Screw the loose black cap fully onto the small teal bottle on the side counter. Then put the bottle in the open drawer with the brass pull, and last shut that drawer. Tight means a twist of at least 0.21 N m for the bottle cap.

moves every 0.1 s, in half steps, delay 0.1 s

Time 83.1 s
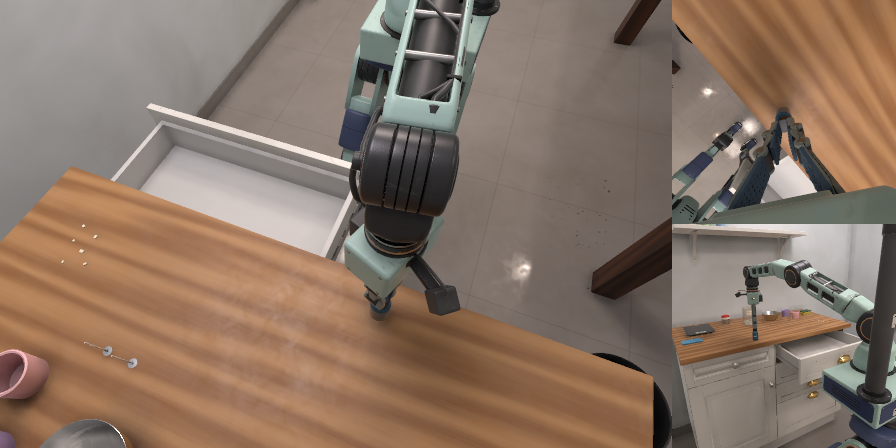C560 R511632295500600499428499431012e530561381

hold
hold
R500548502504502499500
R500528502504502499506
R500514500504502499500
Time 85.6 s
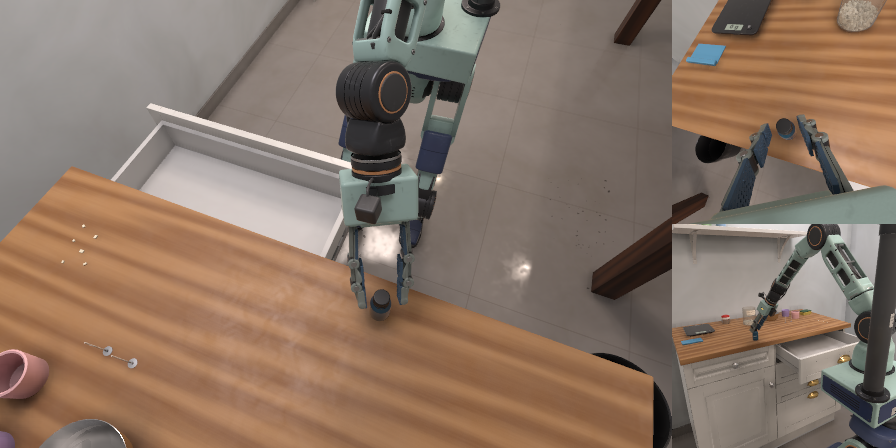C560 R511636297506582443400500490041e528529407

R500500500500500500465
hold
hold
R500500500
R500482500
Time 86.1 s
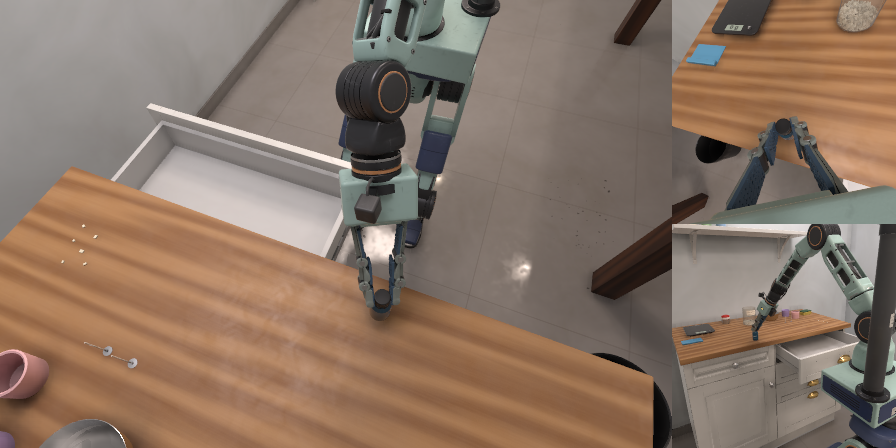C560 R511635297506582443400500490024e528528407

R497458503
R483442521502506500500
R465442543502510500500
R445462567502516500500
R428484586502522500500
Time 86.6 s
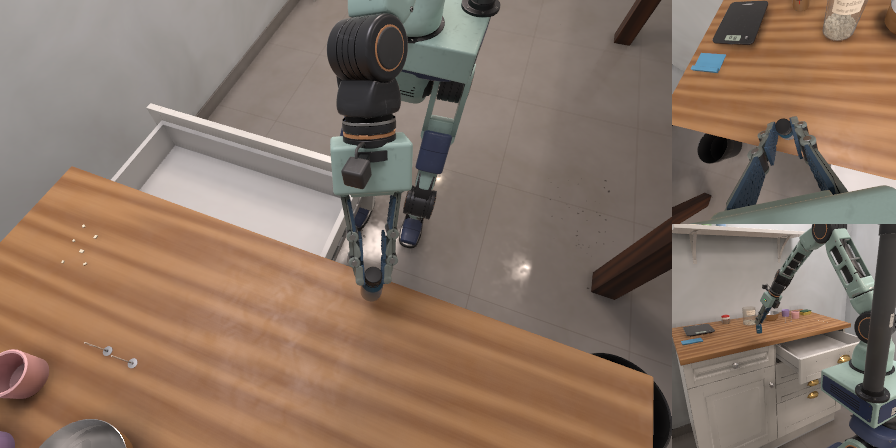C560 R504623306501582443400500498024e531522417

R422500593502524499500
R420502594502524499500
R422502593502522500500
R424502593502522500500
R420502594502524500500
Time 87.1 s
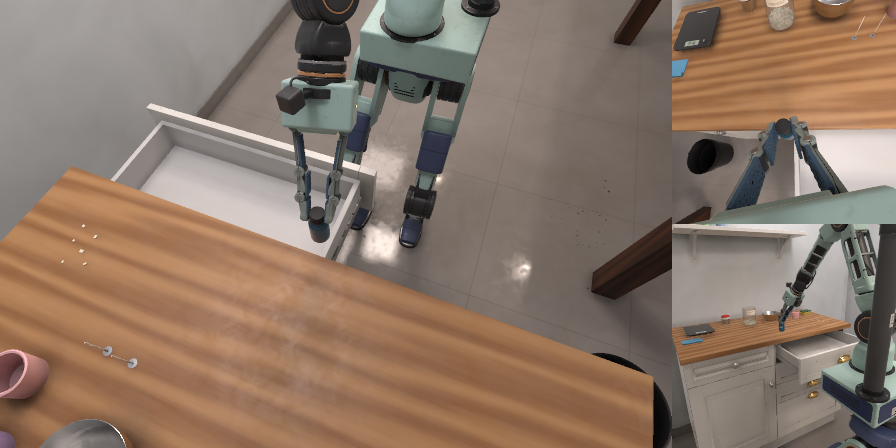C560 R483623331489583445402500519024e529515432

R420504594500524502500
R428524586500522502500
R434548579500520500500
R455560551500512500500
R477560525500506502500
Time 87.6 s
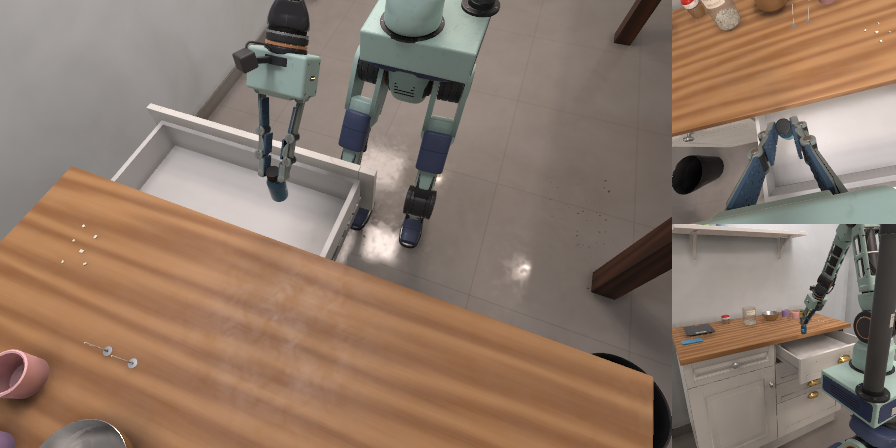C560 R465631353479582447407500537024e523514438

R491556510500504502500
R494554507e452516486
R494558507e461518474
R497562503e483524451
R500566498500500500500e495528433
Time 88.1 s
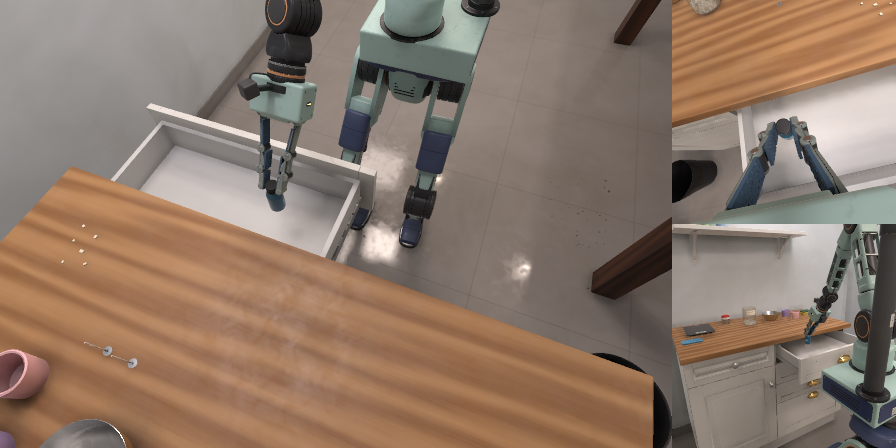C560 R464648355478582447408500538024e513519430

R499568498
R498570500
R498566501
R498556501500502502500
R500538500
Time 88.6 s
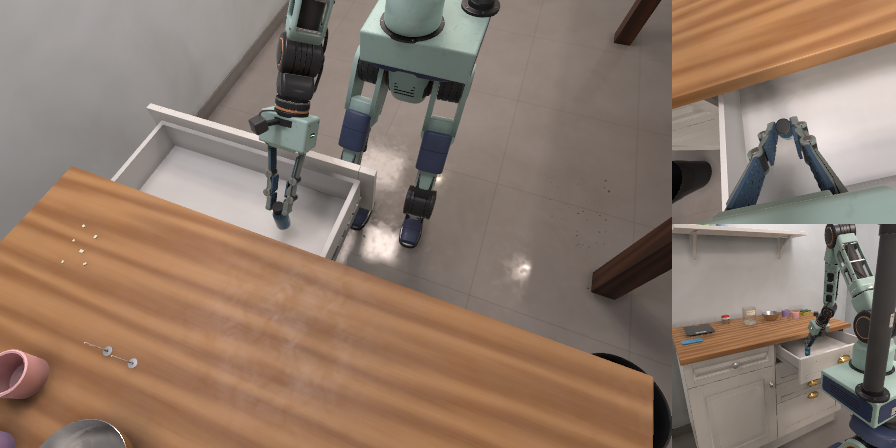C560 R463666355478582447408500539024e512529412

R500518500
hold
hold
hold
R502502500
R502506500
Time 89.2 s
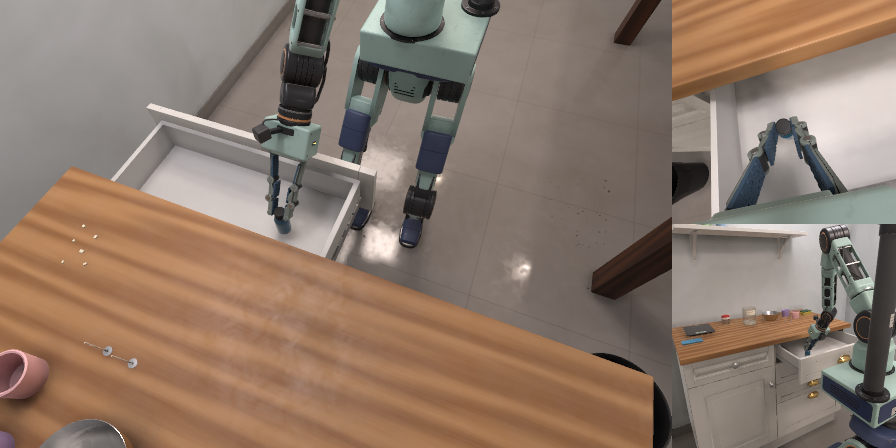C560 R463668355477582447408500539024e512531409

R500510500
R500512500
R500510500
R500510498
R500510498
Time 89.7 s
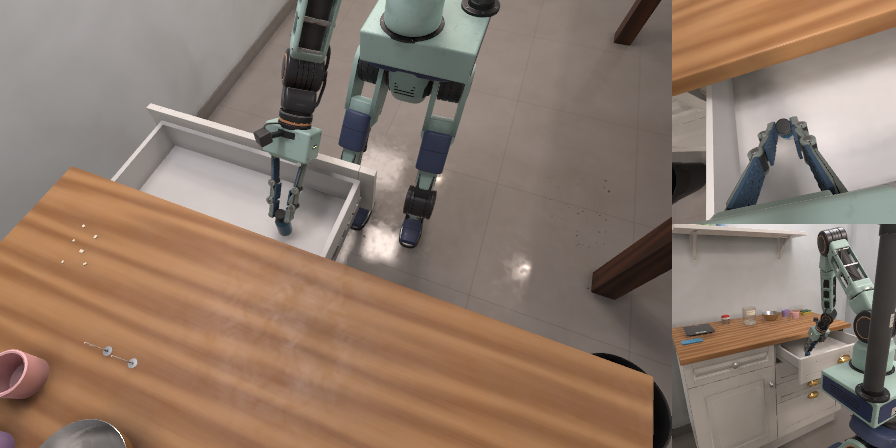C560 R463671355477582447408500539024e512533407

R500500500
hold
R500500500
hold
hold
hold
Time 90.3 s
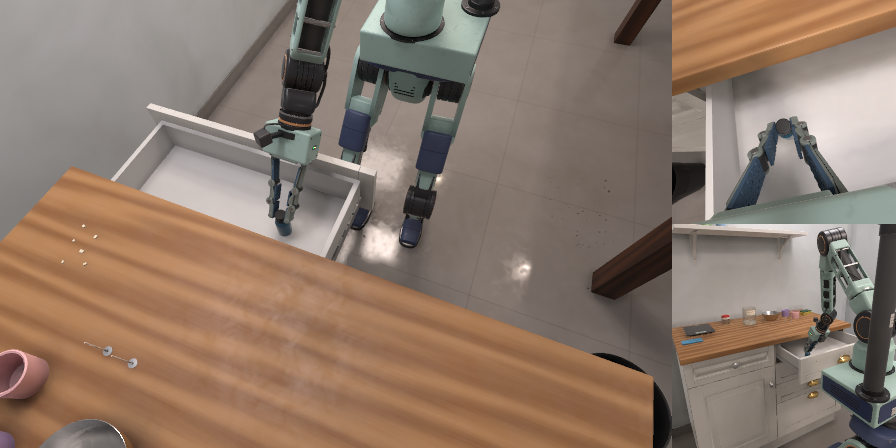C560 R463671355477582447408500539024e512533407

R502500500500500500526
hold
hold
hold
hold
hold
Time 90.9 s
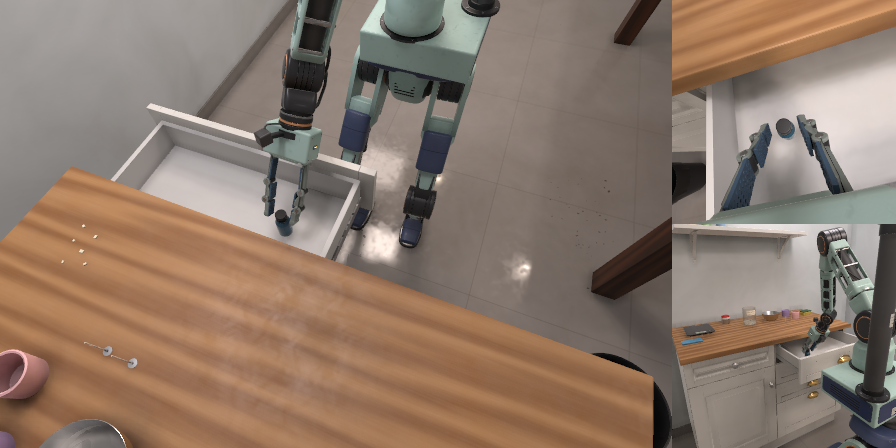C560 R464671355477582447408500539050e512533407

R500498500
R501476504
R504448511
R506420518
R507406524500500500495
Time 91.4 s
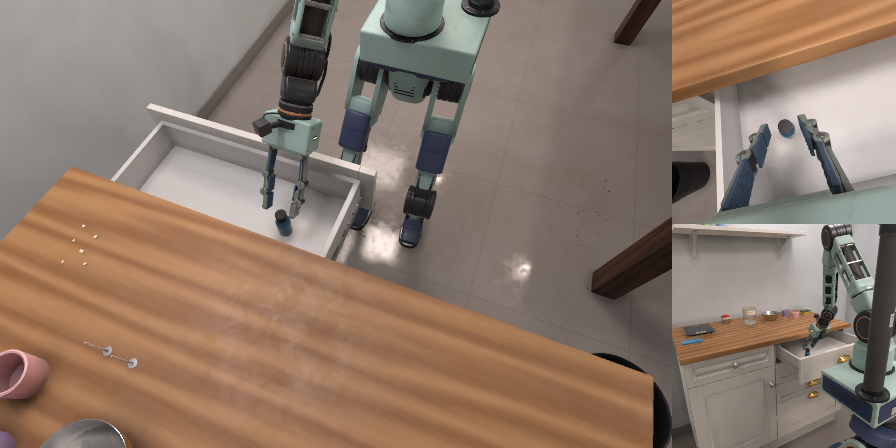C560 R464660357477582447408500539050e514525417

R489412547505500503500
R467430570509502506491
R446460588512504511500
R436488598515506514493
R431502601517506514500
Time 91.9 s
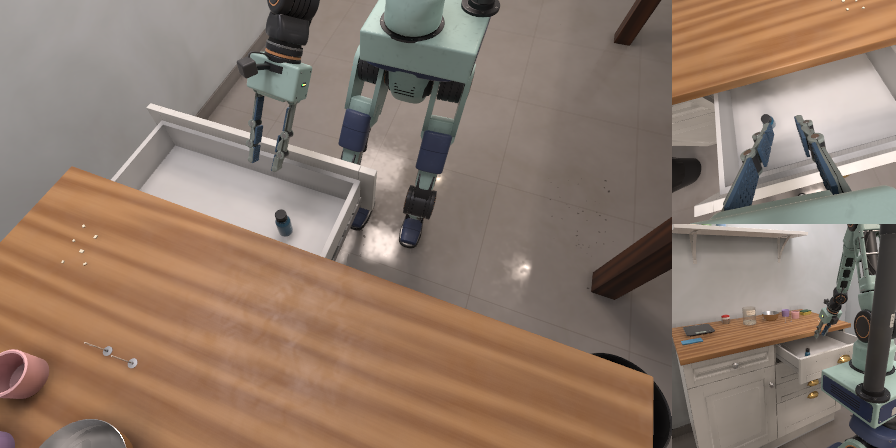C560 R455645376469584455410489541034e517515439

R428504602517506514492
R428504602517506514500
R431504601517506514492
R431504601517506514500
R429502600517506514492
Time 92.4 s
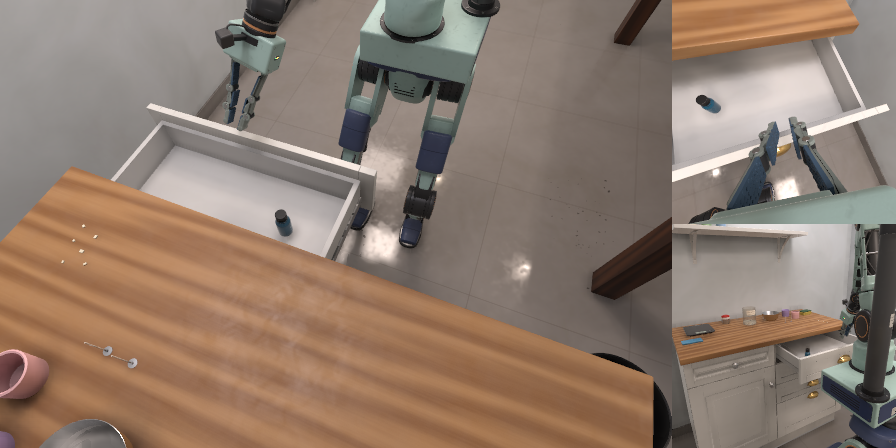C560 R436646404457585470414471542020e515515441

R429506598517506516500
R435516593517506514495
R449548568514504511500
R466582539508504508500
R480596514
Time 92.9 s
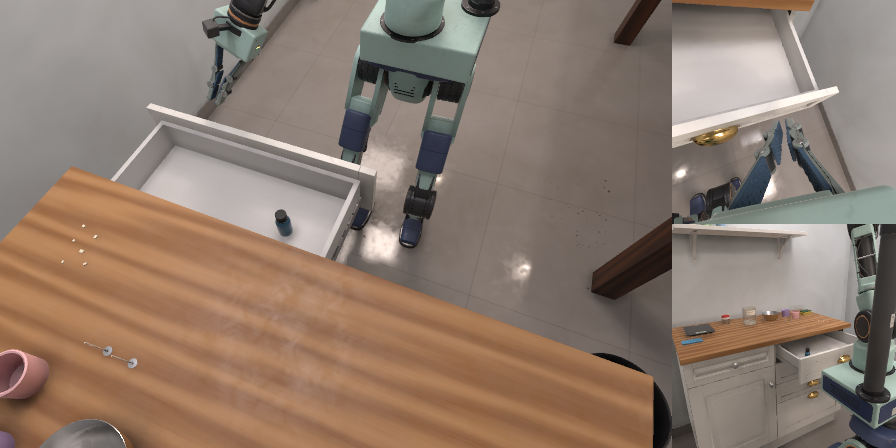C560 R422656425447583482419458541009e504524425

R491592502
R499578496
R501562494500500502503
R501538496500500500503
R500514498500500500503
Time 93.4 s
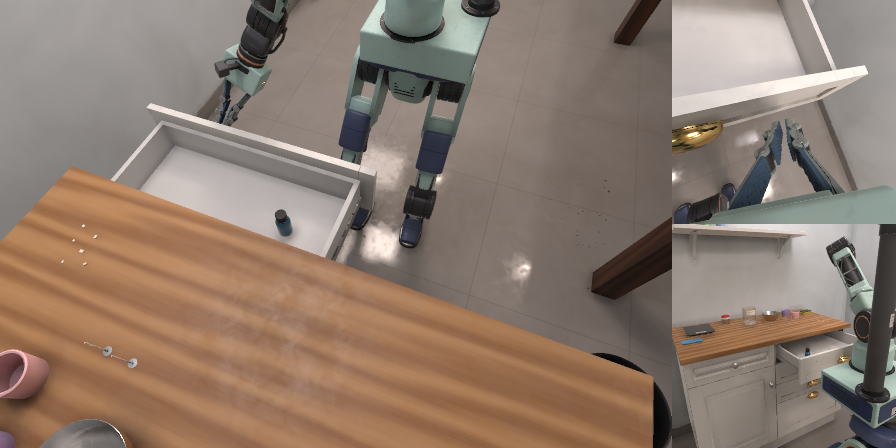C560 R420675425446582483420456541009e494543407

R500500500500500500503
R502500500500500500503
R500500500500500500496
hold
hold
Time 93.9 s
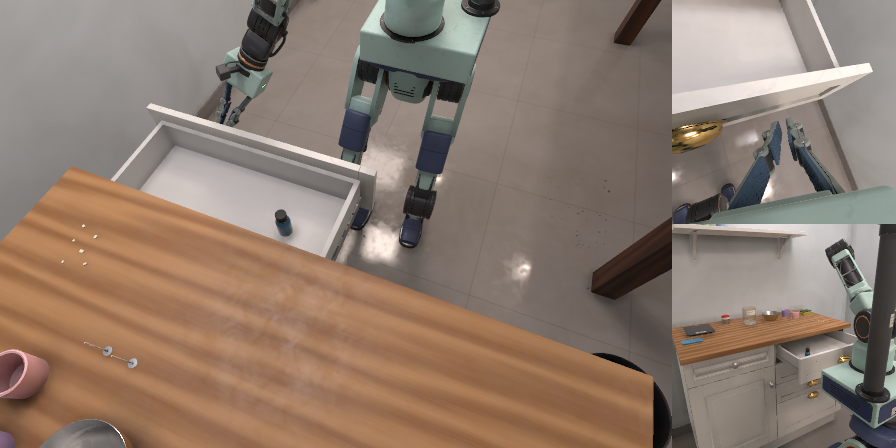C560 R420675425446582483420456541004e494543407

hold
hold
R494508484498500500500
R487516468496500499500
R485512461496498499500
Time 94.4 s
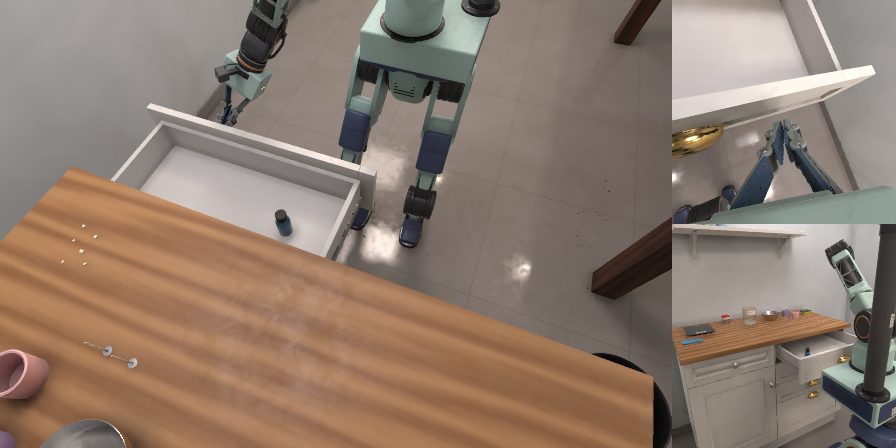C560 R419677421446582481420457542003e493544406

R485504461496498499500
R482500457496498499500
R474500436494498501500
R469498423492498500500
R468498418490498500500e490502506
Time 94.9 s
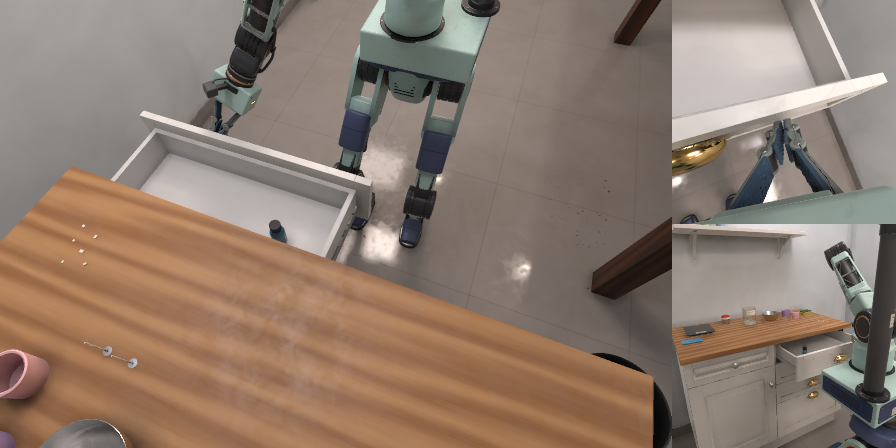C560 R414678408447582478419459542003e493545405

R465498414490496500500
R463498407490496500500
R462496402490496500500
R463496405490496500500
R465496407490496500500
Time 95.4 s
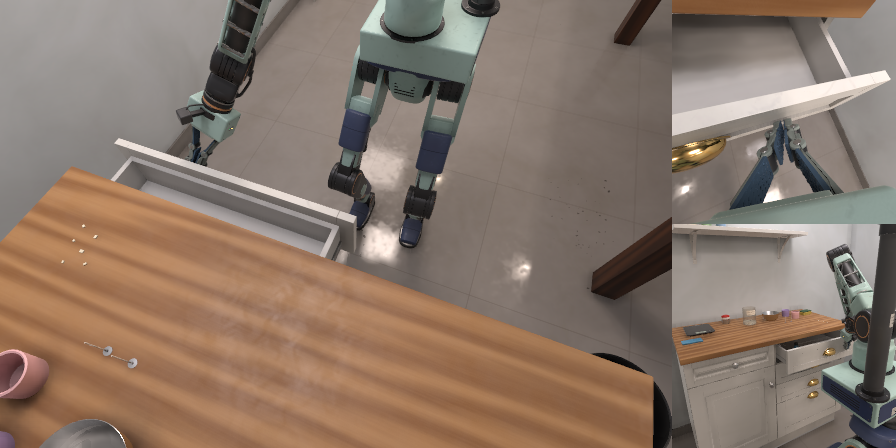C560 R404678386449581471418463543003e489548406

R466496412
R468496418492498500500
R473496430492498500500
R477496441494498501500
R480496446494498501500
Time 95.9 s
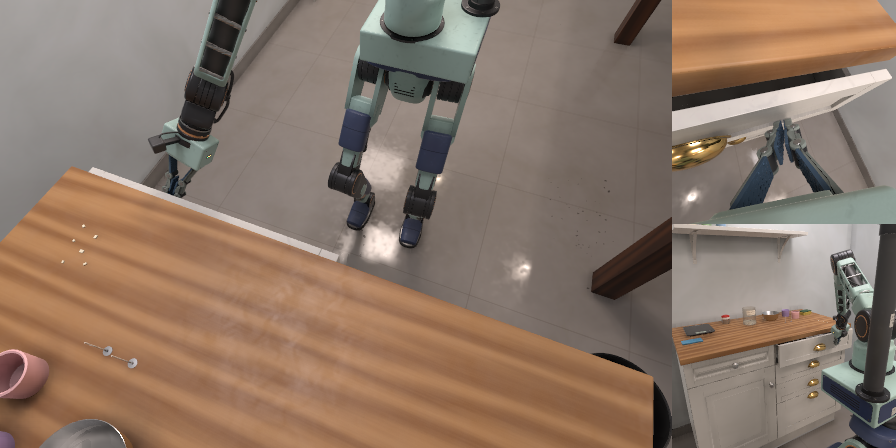C560 R397678367450580467417466544003e483552408

R482498453494498501500
R485498461
R490498473496498501500
R495498485
hold
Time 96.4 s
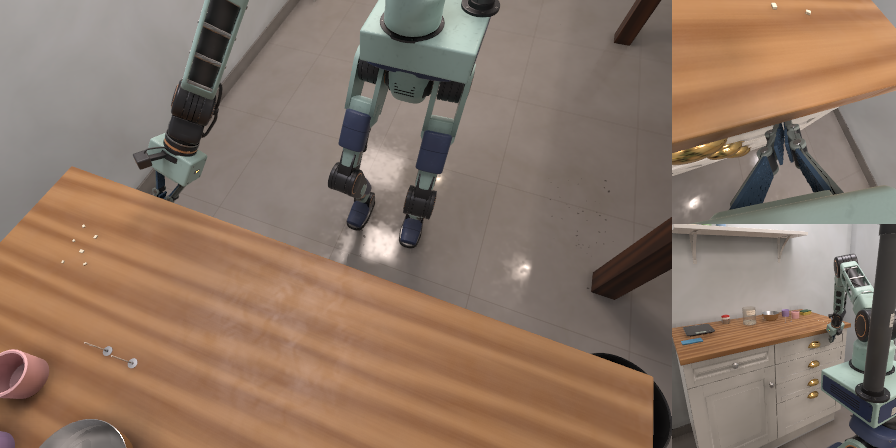C560 R393678358450579464416467544003e479555409

hold
hold
hold
R499500498
R496500493
R494500490
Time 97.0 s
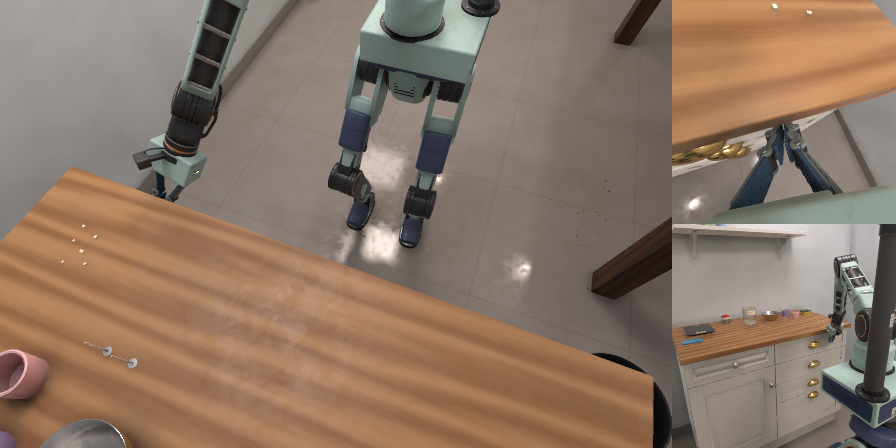C560 R393678357450579464417467544003e479556409

R496500491
R496500489
R495500485498498500500
R494500482
R498502500500500500500
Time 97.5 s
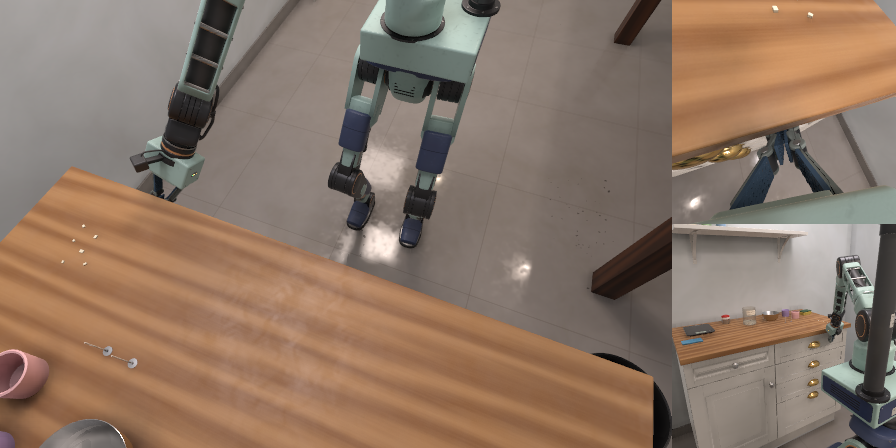C560 R392678357451579464416467544003e476556411

R500500498
hold
hold
hold
hold
R509496521498500501505
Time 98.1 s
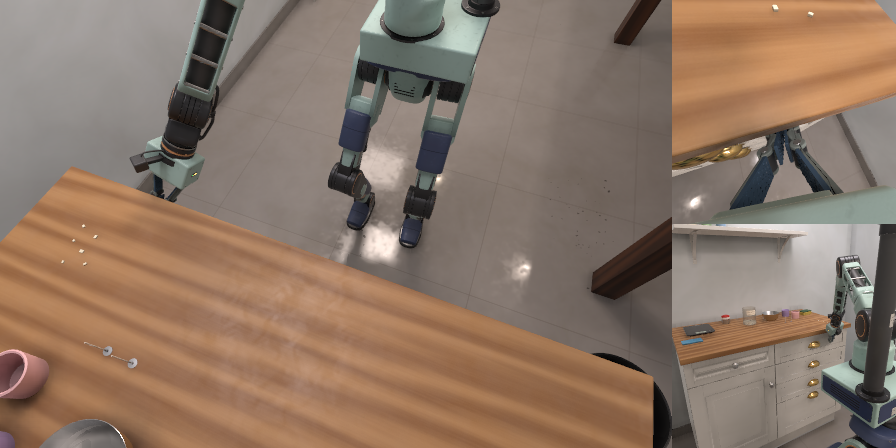C560 R392678357450579465416467544003e477556411

R520494546500500500524
R527484566504502501500
R528474574506502501540
R528466571506502501532
R525462566506502499540
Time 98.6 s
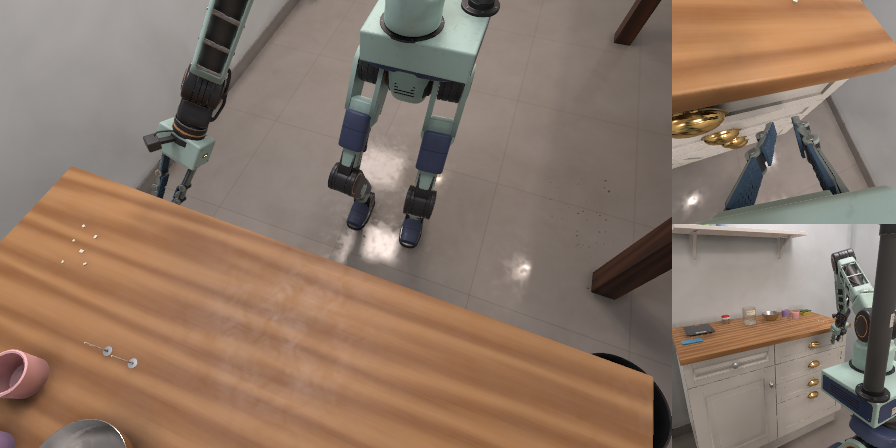C560 R398673371449579466417465544041e487547409

R522466555504502499532
R518472543
R510486525502500499500
hold
R500500500502500500500
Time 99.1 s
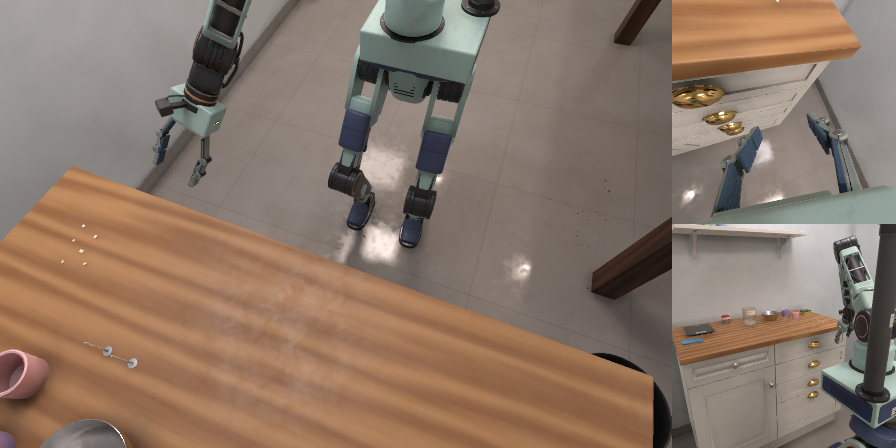C560 R403666382449580469417465543079e490539414

hold
R500500500
hold
hold
hold
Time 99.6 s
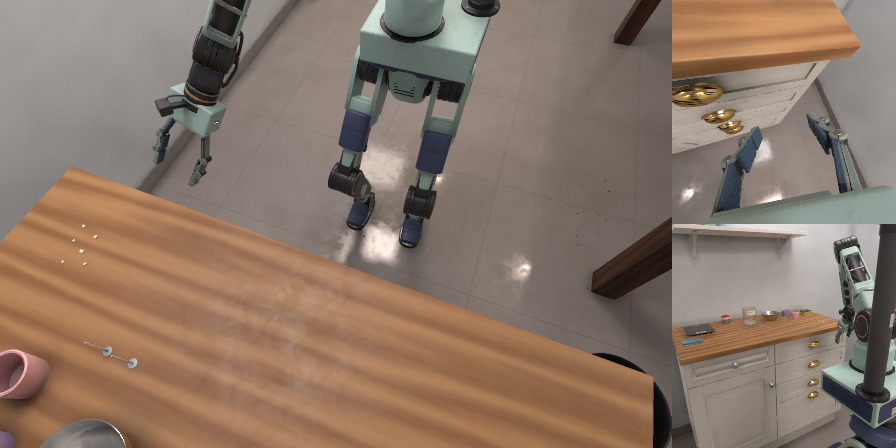C560 R403666382449580469417464543079e491539413

hold
hold
hold
hold
hold
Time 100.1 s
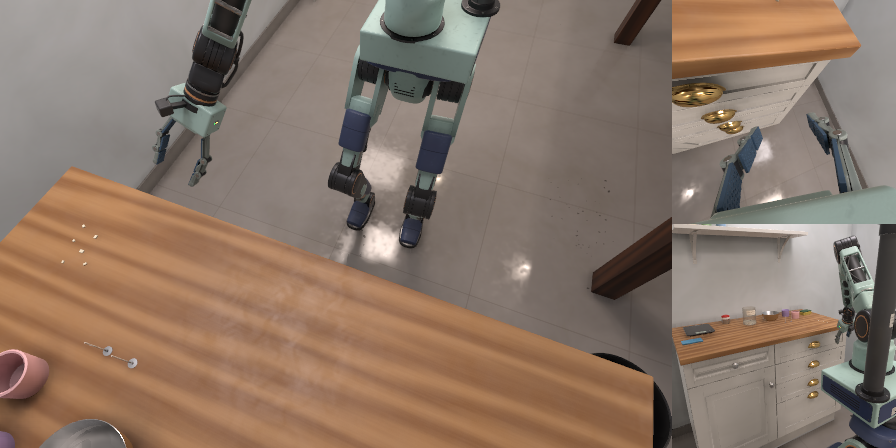C560 R403666382449580469417464543079e491539413

hold
hold
hold
hold
hold
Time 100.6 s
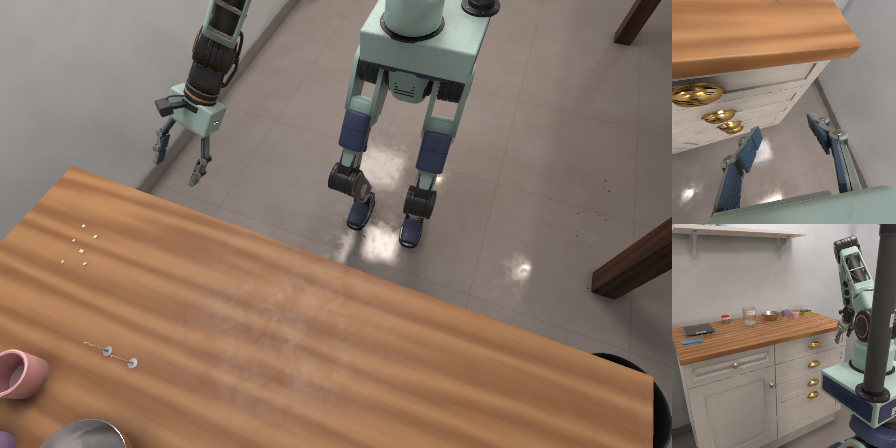C560 R403666382449580469417464543079e491539413

done
